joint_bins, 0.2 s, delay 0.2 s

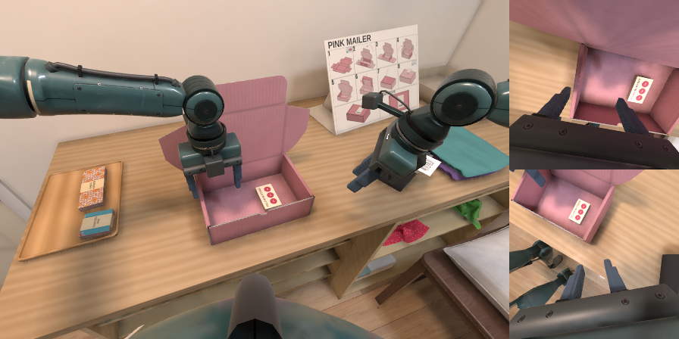R joints 110 62 -114 117 100 -59 -10, 438 -205 155, 17 33 -93, 87 -49 -1, 36. L joints 100 26 -110 97 98 -74 87, 458 84 106, 0 0 -100, 32 -95 1, 83. Torso joints 323. Base. Head 0 45. Camera 111 0 504, 71 0 -70, 0 -100 0

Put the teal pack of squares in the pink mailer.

128 128 128 128 128 128 128 84 135 163 119 151 122 128 114 192 128 128 128 128 128 128
